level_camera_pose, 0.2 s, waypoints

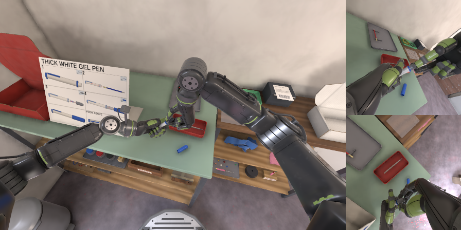R -9 414 333, -69 72 11, 71 70 -9, 5, tips 14 36 124, 24 59 126, 6 51 123, -10 43 56, -22 42 51. L -13 487 307, 81 35 -47, -41 -22 -88, 0, tips 54 -100 78, 23 -46 56, 5 -44 53, -13 -42 47, -29 -42 44. Base. Head 0 49. Camera 569, 0 76 66, 100 0 0
R498604333431572511571570491005t500500500i500500500m500500500r500500500l500500500 L497622327581535453459478412000t500500500i500500500m500500500r500500500l500500500 B500500500 E500500

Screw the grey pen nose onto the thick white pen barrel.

R498604333431572511571570491019t501493500i500506500m501512501r500499503l500499502 L497622327581535454459479411000i500498499m500498499r500498499l500499499
